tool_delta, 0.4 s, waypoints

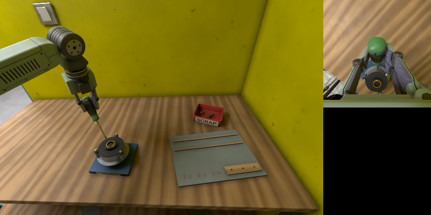R -298 324 487, -16 97 21, 79 0 62, 32. Base. Camera 511, -3 58 81, 100 6 0

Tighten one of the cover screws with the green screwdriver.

R419500451500469500498 B500500500
